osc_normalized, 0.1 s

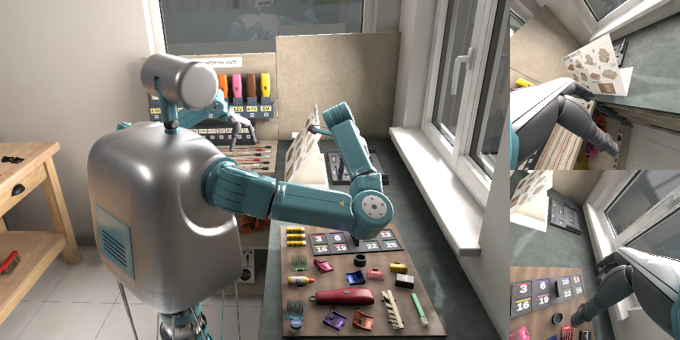R 497 -264 318, 0 0 -100, 100 0 0, 85, tips 15 -12 123, 18 105 124, 4 70 116. L 514 240 267, 0 0 -100, -100 0 0, 96, tips 15 12 123, 21 -106 124, 4 -106 125. Base. Camera -486 -880 878, 62 65 -44, 71 -70 -5

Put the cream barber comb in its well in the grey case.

[0.000, 0.000, 0.000, 0.000, 0.000, 0.000, -0.49, 0.000, 0.000, 0.000, 0.000, 0.000, 0.000, 0.002, -0.002, -0.020, 0.000, 0.000, 0.000, 0.000, 0.000, 0.000, -1.00, 0.000, 0.000, 0.000, 0.000, 0.000, 0.000, 0.000, 0.000, 0.000, 0.000, 0.000, 0.000]
